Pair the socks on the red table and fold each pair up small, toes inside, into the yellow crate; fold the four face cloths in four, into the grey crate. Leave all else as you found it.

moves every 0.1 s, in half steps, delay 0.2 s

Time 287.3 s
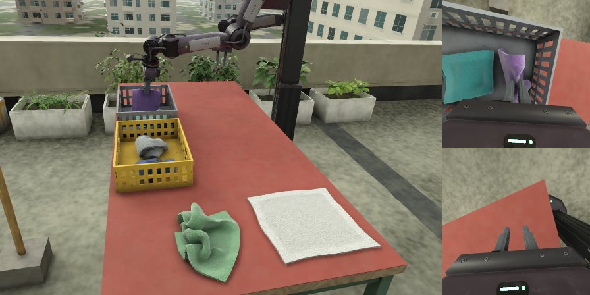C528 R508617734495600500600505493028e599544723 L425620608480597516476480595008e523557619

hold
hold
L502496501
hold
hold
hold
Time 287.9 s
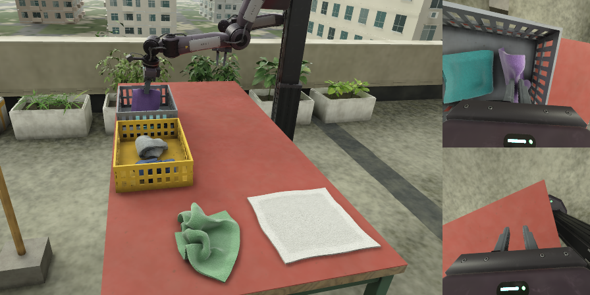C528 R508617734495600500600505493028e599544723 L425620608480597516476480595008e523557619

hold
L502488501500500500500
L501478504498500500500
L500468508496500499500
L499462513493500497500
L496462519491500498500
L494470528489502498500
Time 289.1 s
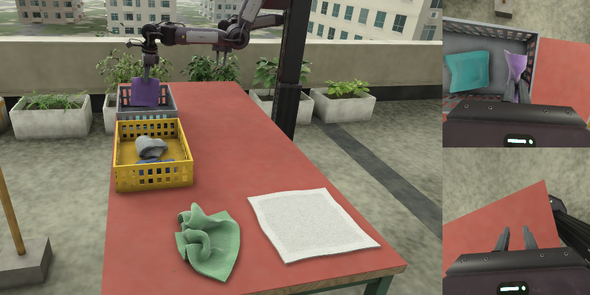C528 R508617734495600500600505493028e599544723 L423609617483598506476490597008e523556617

L503502503498500500500
hold
hold
hold
hold
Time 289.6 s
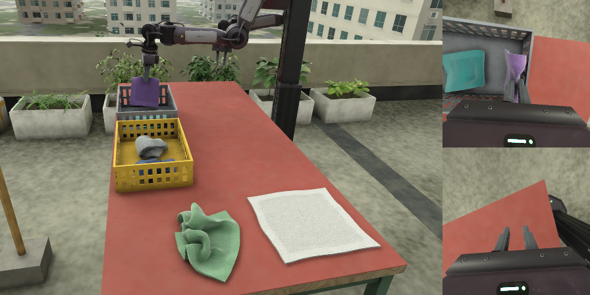C528 R508617734495600500600505493028e599544723 L422610620483598505476491597008e522556617

hold
hold
hold
hold
hold
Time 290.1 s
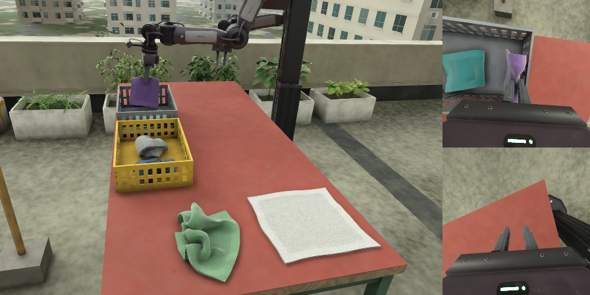C528 R508617734495600500600505493028e599544723 L422610620483598505476491597008e522556617

hold
hold
hold
hold
hold
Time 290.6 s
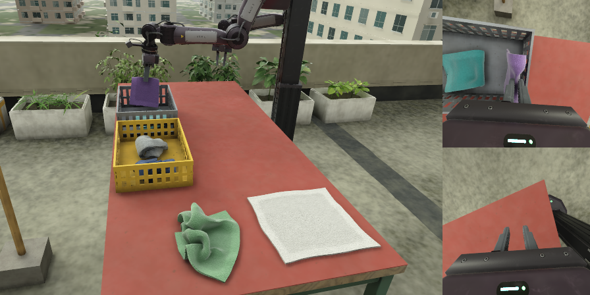C528 R508617734495600500600505493028e599544723 L422610620483598505476491597008e522556617

hold
hold
hold
hold
hold
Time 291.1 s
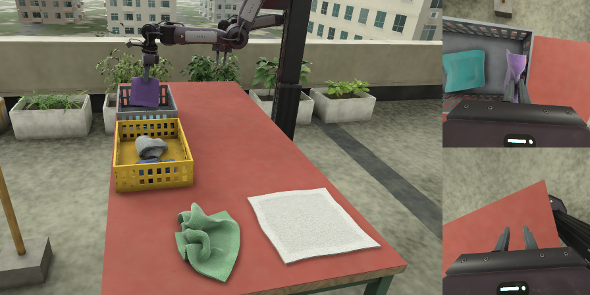C528 R508617734495600500600505493028e599544723 L422610620483598505476491597008e522556617

hold
hold
hold
hold
hold
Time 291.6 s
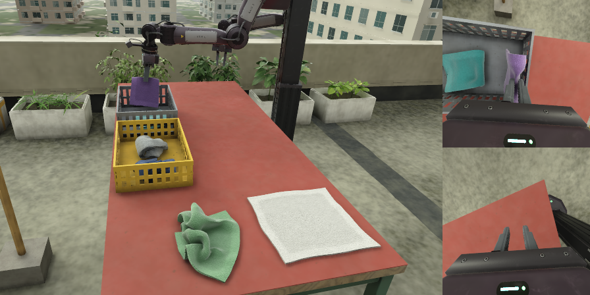C528 R508617734495600500600505493028e599544723 L422610620483598505476491597008e522556617

hold
hold
hold
hold
L503504497502500501500
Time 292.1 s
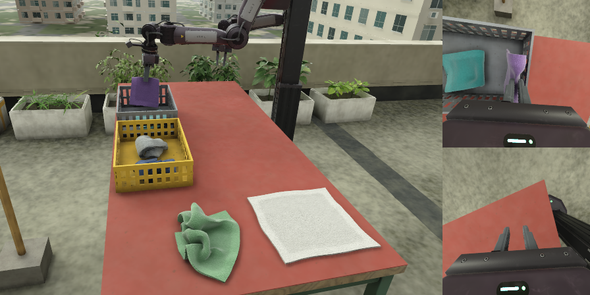C528 R508617734495600500600505493028e599544723 L422610620483598505476491597008e522556617

L504512493506500501500
L507520486509500502500
L506522480511500504500
L509520475511500504500
L509516469509500504500e498498500
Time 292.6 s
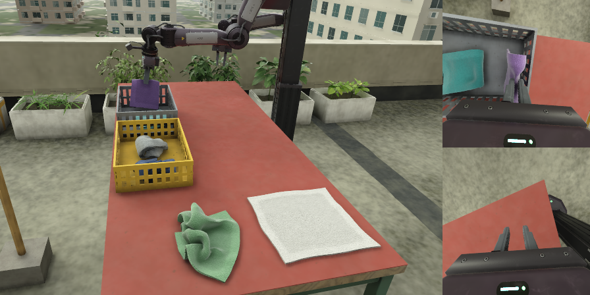C528 R508617734495600500600505493028e599544723 L423613618482598509476487596008e523557619

L509514469509500504500e495498497
L509514469511500504500
L509514469511500502500
L509514469509500502500
L509514469509500502500
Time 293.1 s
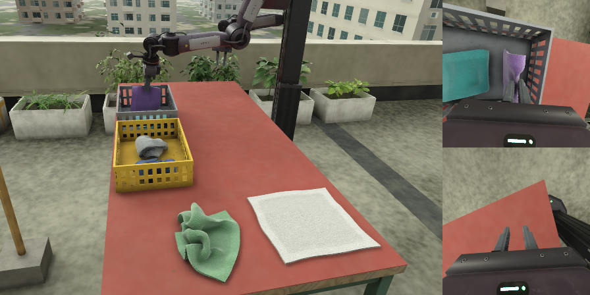C528 R508617734495600500600505493028e599544723 L425618610479596519477477594008e523556620

L510514471509500504500
L510516471509500504500
L510518471509500502500
L510518471509500502500
L508518472507500503500
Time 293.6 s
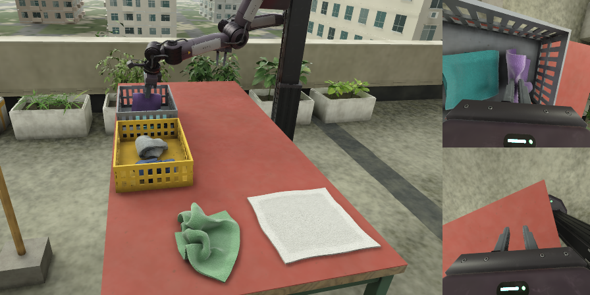C528 R508617734495600500600505493028e599544723 L427623602477594526477469592008e521556619

L509518469507500503500
L510518471507500503500
L508518472506500501500
L508518473506500501500
L507514478507500503500
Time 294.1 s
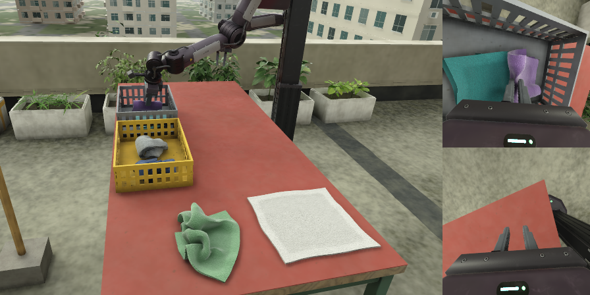C528 R508617734495600500600505493028e599544723 L429629593475591533478462590008e518554614

L505508485
L504504493
hold
hold
hold
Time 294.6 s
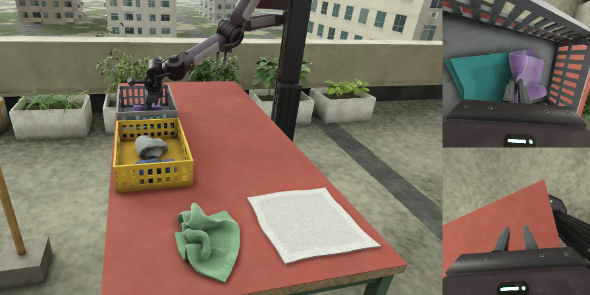C528 R508617733495600501600505493028e599544723 L430633588475590537478458588008e515553609

hold
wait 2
L502498501502500500506
L502498500502500500510
L502498500500500500508
L502500501500500500518
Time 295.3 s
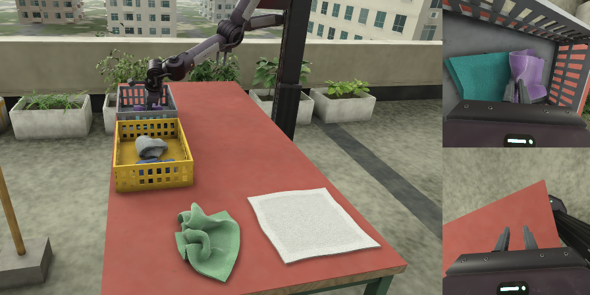C528 R508617733495600501600505493028e599544723 L430633588475590537478458588008e515553609

L504500499
L504498493500500500513
L508496480
L513492466498500500514
L515484458494500499500
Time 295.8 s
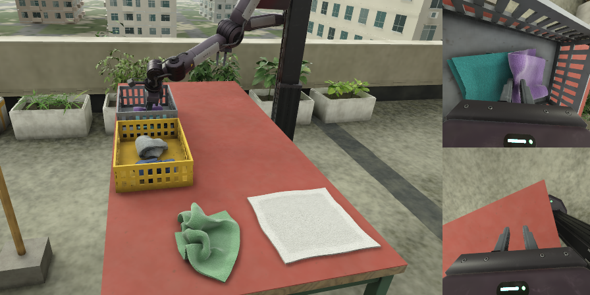C528 R508617734495600501600505493028e599544723 L430633586475590537478458588017e515552608

L515476460489500498500
L515464468485500495500
L514454480482500494505
L512448491483500496500
L513448493483500496500
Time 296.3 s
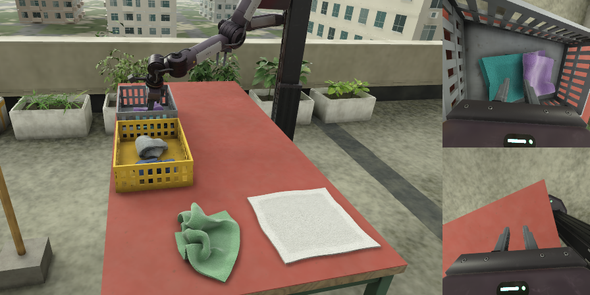C528 R508617733495600501600505493028e599544723 L434628576477593530477465591030e517553607

L515448494483500496500
L517448494485500497504
L523452493483500498500
L527454494481500498500
L534458496482500500500
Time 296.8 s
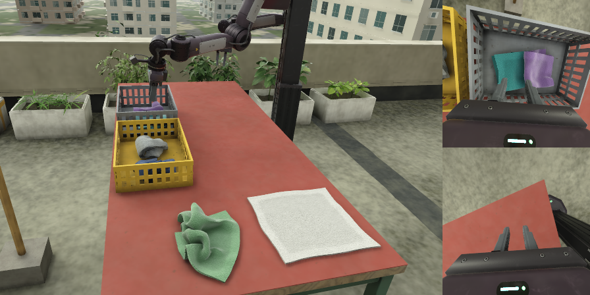C528 R508617733495600501600505493028e599544723 L438612573480597512476483596039e523556612

L536462498482500502503
L531470499486500501500
L523480501492500500500
L513490501496500499500
hold
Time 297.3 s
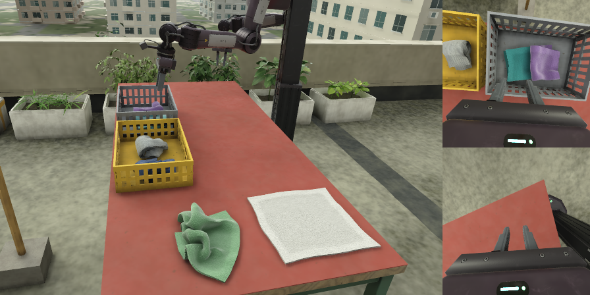C528 R508617734495600501600505493028e599544723 L446603572480598497476498597042e534559614

hold
hold
R499498486500504500500 L513498513502494500500
R495496470500508500503 L525498529502486500500
R492494455498512500500 L536498547504480499500
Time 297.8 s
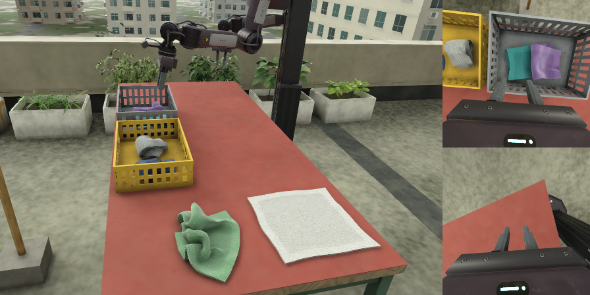C528 R508617733495600501600505492028e599544723 L447602572480598495475500597042e535560614

R488494441498518500506 L541500560505474497500
R487494433498520499500 L540502567505472497500
R487494433498518499507 L536502568505470497503
R484492432498518499500 L530504569505470497500
R486492431498520499500 L524506570507472494500
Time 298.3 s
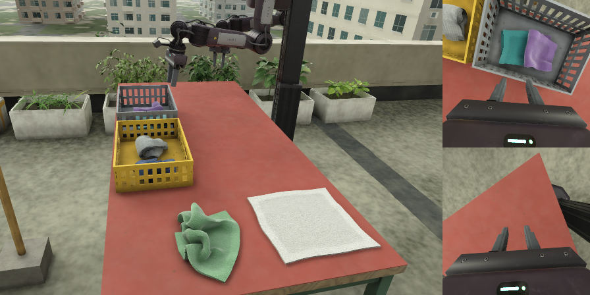C528 R504616718496600500597504478036e594547739 L457602587483599495454496589042e546561620

R486492429496520499500 L521508575506472492500
R485492427496520499505 L519510582508474490500
R485492427498520499500 L514516587507476488500
R486492429498520499500 L510522588507476488500
R486492431498518499500 L506524587506476490500
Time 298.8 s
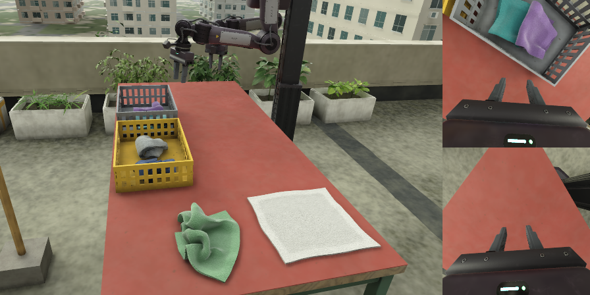C528 R500614698497600499591502460041e578554747 L462605608492600498432496573045e556561620

R487492435498516500503 L501524584506478490500
R490494449498514500500 L499520568506482490500
R494496464498510499500 L499514549505488495500
R500496484 L502506526501494498500
R503496495498502500500
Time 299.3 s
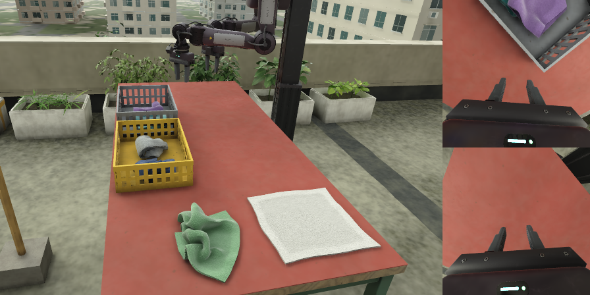C528 R496612682498600498584501446044e562559744 L463611630502600502418500557045e552561619

hold
hold
hold
R500500500
L500500500
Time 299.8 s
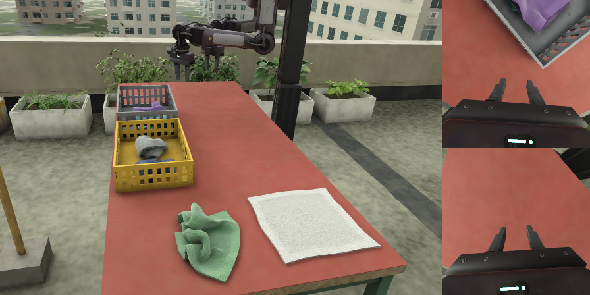C528 R496612681498600497583500444044e561559743 L463612632502600502417500556045e552561620

hold
L500498502
hold
hold
hold
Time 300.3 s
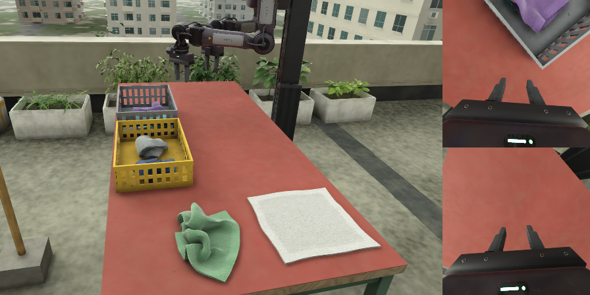C528 R495612680498600497583500444044e561559742 L463612632502600502417500556045e551561620

B500502502
B499508506
B497518512
L503500493502500501500 B495527519
B494535526
B493543531
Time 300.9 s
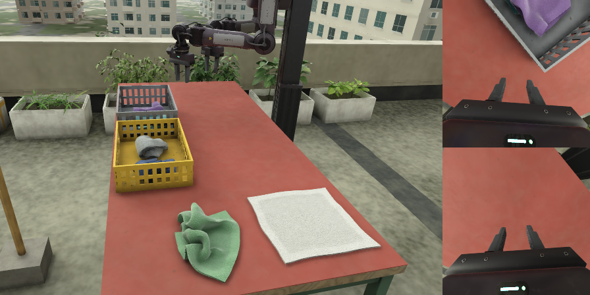C528 R495612678498600496584500445044e560559739 L463612629502600502417501555045e553561616

B491549535
B490553538
B489556541
B489559543
B488559544
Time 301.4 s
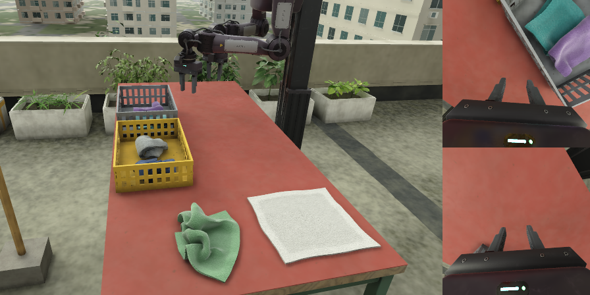C528 R499612646498600497589500455044e557559713 L473612594501600503411500545045e565561590

B488559543
B489557542
B490553539
B491548536
B492542531
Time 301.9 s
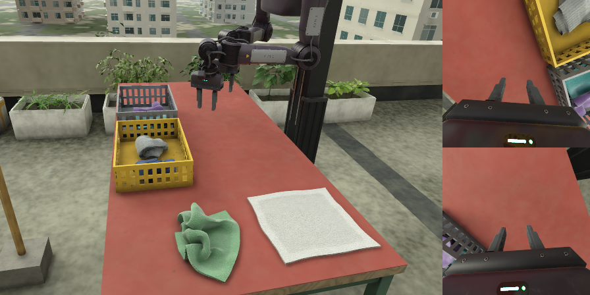C528 R513612599499600497596500472044e557559678 L496612542501600504404499528045e585561558

B494535526
B496528520
B497519514
B498510507
B501505503
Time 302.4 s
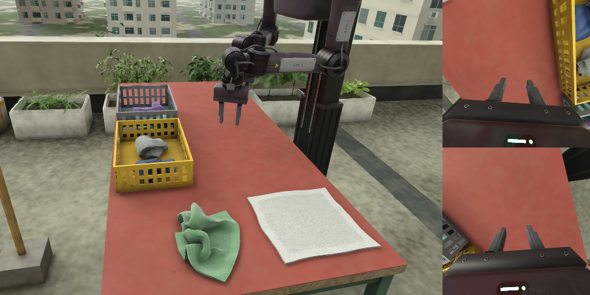C528 R526612571499600497599500483044e560559655 L516612513500600504402499517045e601561539

B504508506
B507517514
B511528522
B515538528
B517546533
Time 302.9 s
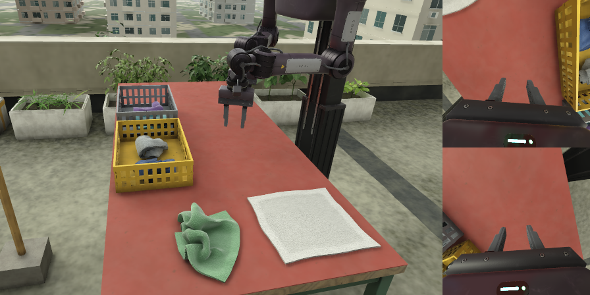C528 R527612564500600496599500486044e559559647 L519612506500600503401500514045e604561533

B519551538
B520555541
B521557543
B521559544
B522559545
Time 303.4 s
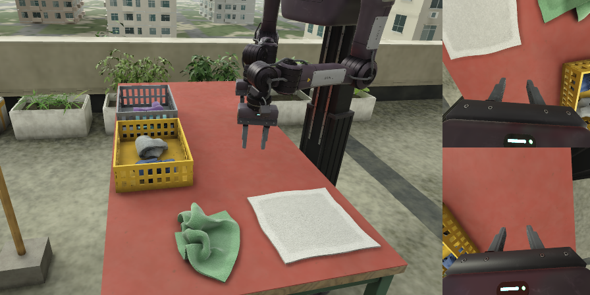C528 R534612526500600496600500500044e554559614 L533612467500600504400500501045e614561507

B521557544
B520554541
B518549537
B516542532
B513534526
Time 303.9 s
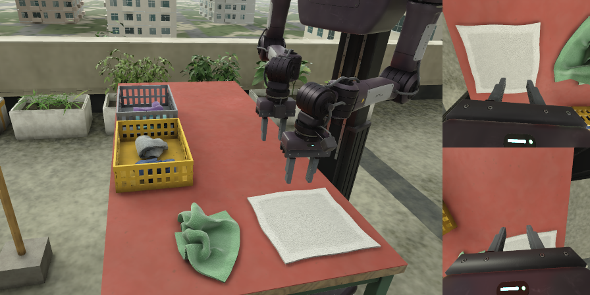C528 R549612482501600497599500517044e554559573 L559612424499600504401500484045e631561478

B510526520
B507517513
B503508506
hold
hold
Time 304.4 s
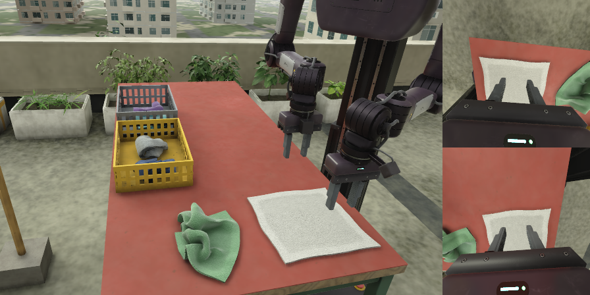C528 R561612460501600497597500526044e557559551 L576612403498600504403499475045e643561463

hold
hold
hold
R502514500 L502516500
R502532500 L503532503
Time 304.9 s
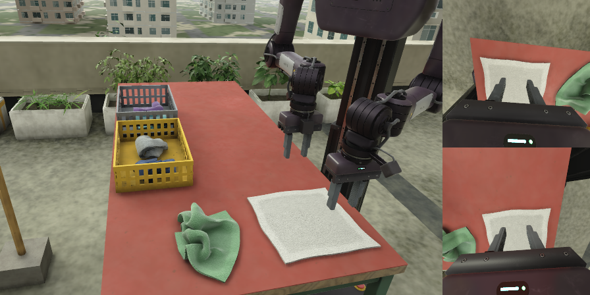C528 R560612460501600496597500526044e557559550 L575612404499600503403500475045e643561462

R502550500 L501550506
R502564500 L501562504500498500500
R500570498500498500500 L501568504
R501570498 L500570502
R501570498 L500570502
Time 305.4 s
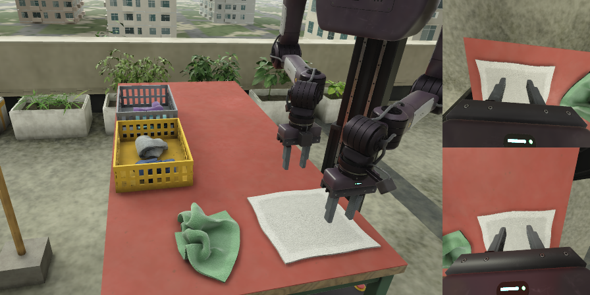C528 R561623459501600497597500526044e564559549 L576623403499600504403500474045e644561461

R501566498 L501566504500498500500
R501552498 L501554504
R500538500 L501538504
R500520500 L501518504
R500504502
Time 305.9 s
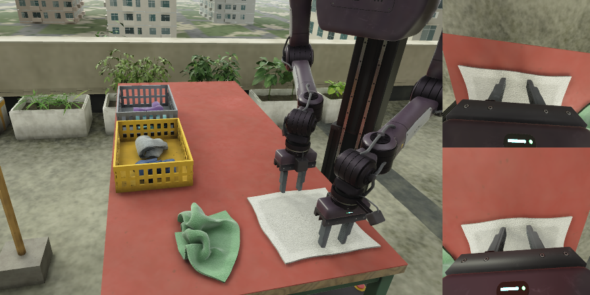C528 R561641458501600497596500527044e573559544 L576641404499600504404500473045e643561458

L500498502498500500497
hold
hold
L500498502500500500509
hold
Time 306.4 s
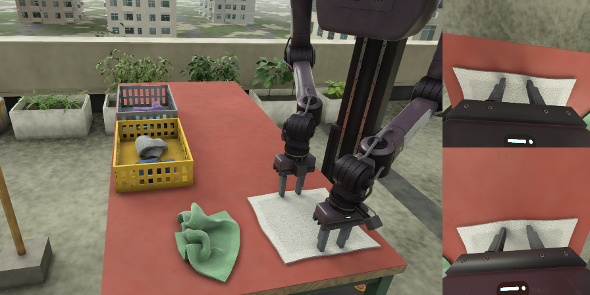C528 R561644458501600497596500527044e574559543 L576644404499600503404500473045e643561457

hold
hold
hold
R499498504
L499498504
R499500502
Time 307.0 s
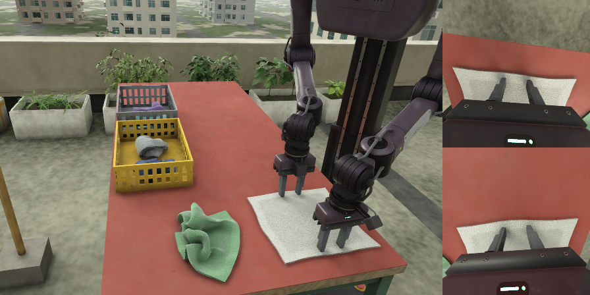C528 R561644458501600497596500527044e574559543 L576644404499600503404500473044e643561457

hold
hold
hold
R500502502 L502502501
R500504502
R500506502 L500502500
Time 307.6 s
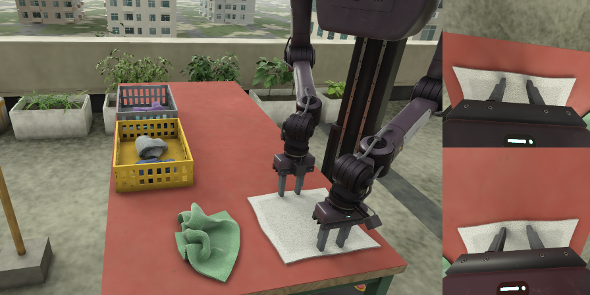C528 R560644458501600497596500527044e574559543 L576644404499600503404500473044e643561457

R502506501
R502506501 L500502502
hold
hold
L500502502
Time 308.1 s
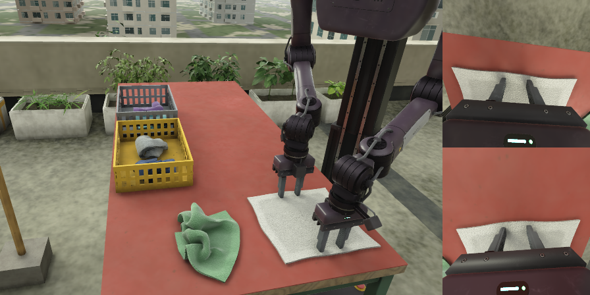C528 R560645458501600497596500527044e574559543 L576645404499600503404500473044e643561457

L500504502
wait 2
R500504502500498500490 L500504502500500500490
R500504502500498500490 L500504502500500500490
R500504502500500500490 L500504502500500500490
hold
R500506502500500500494 L500502502500500500504
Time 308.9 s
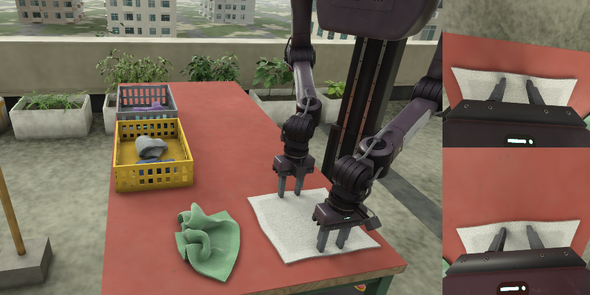C528 R560645458501600497596500527044e574559542 L576645404499600503404500473044e642561457

R502506501500500500504
R503504503500500500494 L503504503502500500490
R503504503500500500490 L503504503502500500490
R503506503500500500490 L503504503500500500490
R503506503500500500490
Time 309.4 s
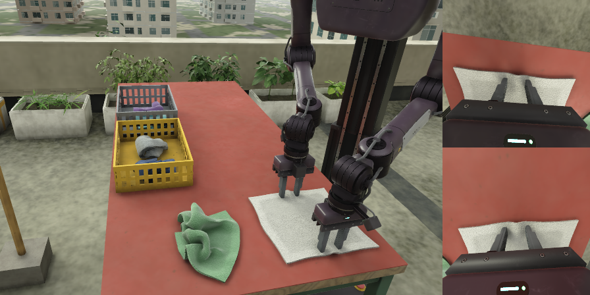C528 R560645458501600497596500527038e574559542 L575645404499600503404500473038e642561457

hold
R501506504500500500503 L502506501500500500503
R501506504501500498496 L502504501500500500496
L503504503
R500506502500500500500
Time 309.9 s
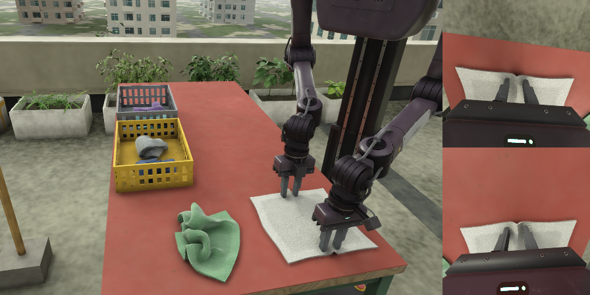C528 R560645458500600496596501527028e574559542 L576645404499600503404500473028e642561457

hold
hold
hold
L503506503
L503506503502500500490
hold
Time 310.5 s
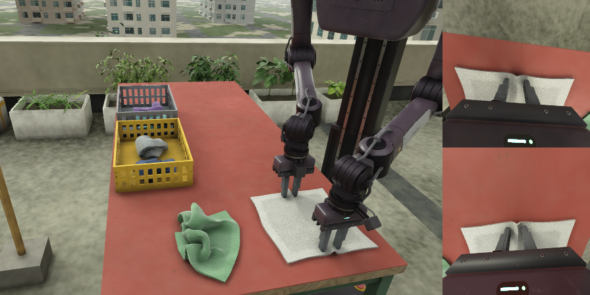C528 R560645458501600497596500527024e574559542 L575645404499600503404500473031e643561457

L500506502500500500504
hold
L503504503
hold
hold
R501506504500500500491 L503506503502500500490
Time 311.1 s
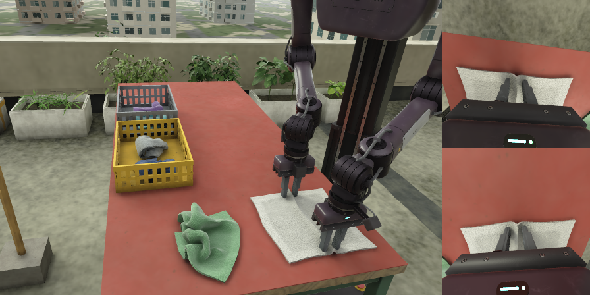C528 R560645458501600497596500527024e574559542 L575645404499600503404500473025e642561457

L503506503502500500490
L503506503500500500490
hold
L503506503500500500503
R501506504500498500503
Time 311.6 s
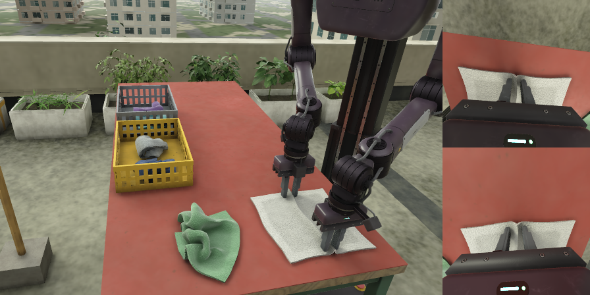C528 R560645458501600497596500527024e574559542 L575645404499600503404500473016e642561457

R501506504500498500495 L503504503502500500496
hold
R501506504502500500491 L503506503
R503506503502500500491
hold
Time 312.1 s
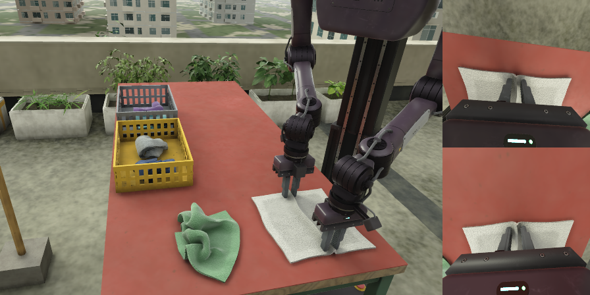C528 R560645458501600496596500527019e574559542 L575645404499600504404500473018e642561457

R501506504500500500503
R501506504500500500497 L501506504500500500494
L501506504500500500494
L503504503500500500503
hold
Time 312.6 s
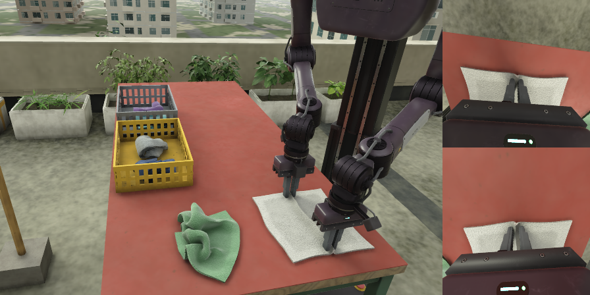C528 R560645458501600497596500527012e574559542 L575645404498600503404499473005e642561457

L503506503500500498495
R500508502
hold
R501506504500500500490
hold
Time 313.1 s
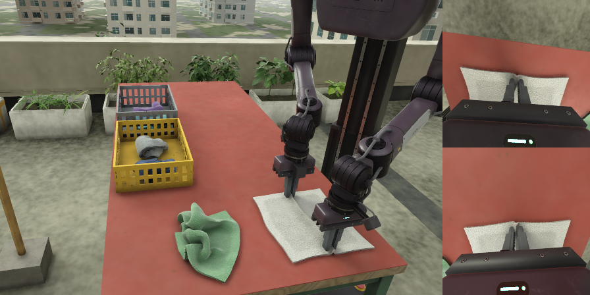C528 R561645458501600497596500527006e574559542 L575645404499600503404500473007e642561457

hold
hold
R500506502
hold
hold
R500508502
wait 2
R500494502 L503492503502500500500
R500476502 L503474503
R500456502 L500454502
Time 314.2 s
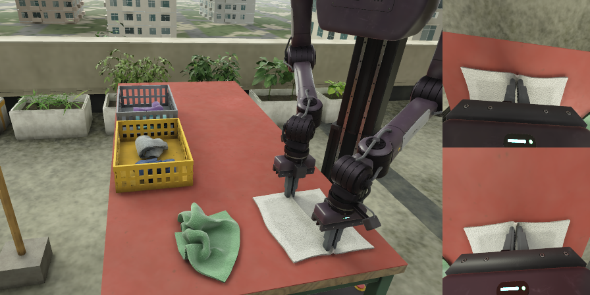C528 R561645458501600497596500527004e574559542 L575645405499600503404500473004e642561457

R501440506 L501440504
R497436507500496500500 L501434504500498502500
R492436502498494500500 L499436502500494502500
R486436501499494502500 L492438502500494500500
R480440501500494502500 L490438502500494500500
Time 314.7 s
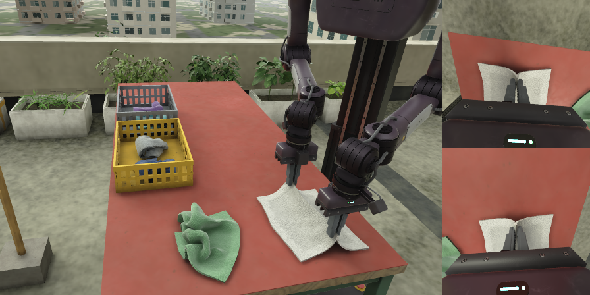C528 R560633458501600497596500528004e570560546 L576632405498600504404499472004e644561461

R473446498500492500500 L488444503500492502500
R467452497500488502500 L487454507500488502500
R462466496499480502500 L488466509499478502500
R456480496499470502500 L486478511497470503500
R451486491499468502500 L487486515499470502500
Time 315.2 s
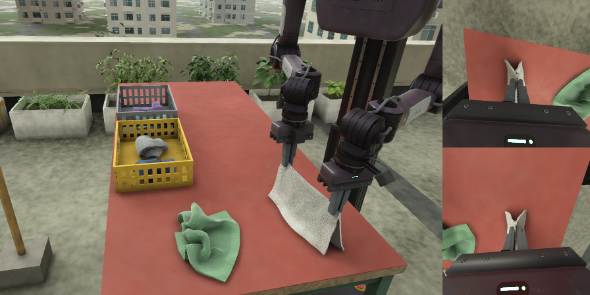C528 R554617457500600496594502535004e561560548 L573617405497600504406498465004e643561462

R442488489499470504500 L486488518499470502500
R440490487499472504500 L484490518499472502500
R437492486497474503500 L484492518499474502500
R437494486497476503500 L484494518499476502500
R440496489499478502500 L486496520499478502500
